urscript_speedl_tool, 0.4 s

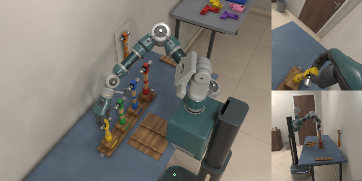R -200 1061 753, -2 100 -2, -51 -3 -86, 19, tips 15 29 124, 24 62 125, 6 63 125, -10 43 56, -22 41 51. Base. Camera 1304, -3 74 67, 100 4 0

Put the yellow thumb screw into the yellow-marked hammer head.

speedl(in_tool([0.000, 0.000, -0.001, -0.01, -0.01, -0.12]), a=5)
rq_move(197)
set_thumb([-0.005, -0.033, 0.008])
set_index([0.003, 0.020, 0.005])
set_middle([0.001, 0.016, 0.005])
set_ring([0.000, 0.000, 0.000])
set_little([0.000, 0.000, 0.000])
set_base([0.000, 0.000, 0.000])
